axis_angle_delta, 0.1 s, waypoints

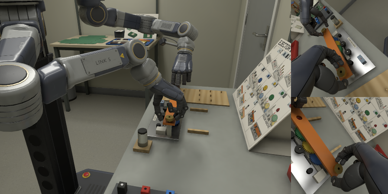R 466 -119 82, 0 -1 -100, 91 41 -1, 35, tips 15 22 124, 24 72 125, 7 72 125, -10 41 66, -22 39 59. L 468 118 84, 0 0 -100, 8 100 0, 35, tips 15 -22 124, 24 -72 125, 6 -72 125, -10 -40 66, -21 -39 60. Base. Camera 544 -718 426, -22 88 -42, 97 24 -2

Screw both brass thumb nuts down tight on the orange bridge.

right position: 0.1 0.0 0.0; rotation: 0.03 0.00 1.00 19.5; gripper: 3.4; thumb: 0.0 0.0 0.0; middle: 0.0 0.0 0.0; ring: 0.0 0.0 0.1; little: 0.0 0.0 -0.1
left position: 0.0 0.0 0.0; rotation: 0.00 0.00 1.00 19.0; gripper: 3.5; thumb: -0.1 0.0 0.0; index: 0.0 0.0 0.0; middle: 0.0 0.0 0.0; ring: 0.0 0.0 0.0; little: 0.0 0.0 -0.1
base: 0.0 0.1 0.0
